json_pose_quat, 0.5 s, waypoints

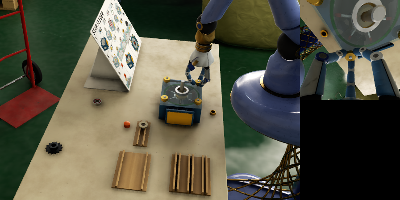R 364 -8 95, -1 0 -100, 72 -70 0, 20, tips 0 -17 145, 18 6 145, -13 12 145. Base. Camera 186 1270 980, 22 -76 -61, -95 -31 4
{"arm": {"position": [0.364, -0.008, 0.095], "rotation": [0.000, -0.921, -0.389, 0.003], "gripper": 0.020, "thumb": [0.000, -0.017, 0.145], "index": [0.018, 0.006, 0.145], "middle": [-0.013, 0.012, 0.145]}, "base": [0.000, 0.000, 0.000]}

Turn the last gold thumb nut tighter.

{"arm": {"position": [0.365, -0.007, 0.097], "rotation": [-0.002, -0.961, -0.276, 0.001], "gripper": 0.021, "thumb": [0.000, 0.011, 0.126], "index": [-0.022, -0.007, 0.115], "middle": [0.017, -0.016, 0.115]}}
